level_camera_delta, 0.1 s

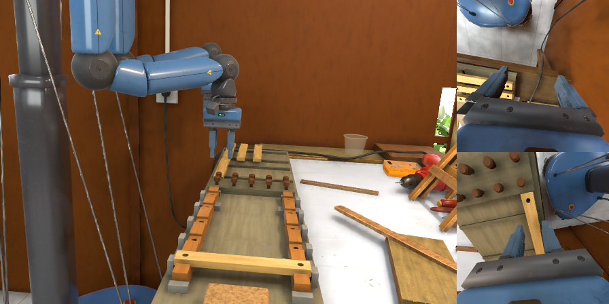R -8 252 1027, 0 100 -1, -99 0 11, 36. L -62 212 1436, 0 100 -1, 9 1 100, 94. Base. Camera 349, 1 24 97, 100 -4 0

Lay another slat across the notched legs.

R501517514501498500500 L500500500 B500500500
